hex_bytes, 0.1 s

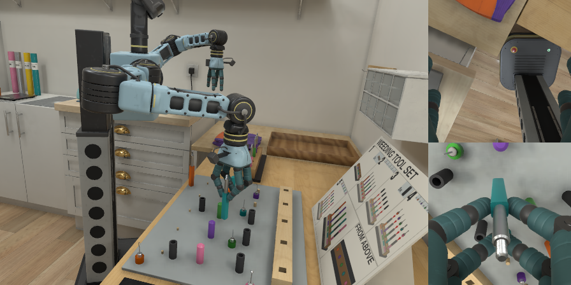R 66 352 714, 0 100 0, -74 0 67, 9, tips 19 -13 131, 19 12 131, -19 6 128, -19 -6 128. L 13 167 1453, 0 100 0, 20 0 -98, 112, tips 19 66 131, 19 -66 131, -19 -66 131, -19 66 131. Base. Camera 466, 2 29 96, 100 -6 0

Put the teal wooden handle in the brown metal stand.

6F687E7767FF8007AFFFF80080080080080080080080F8028007F1802800800800800800800000800800800800800800800800800800800800800800800
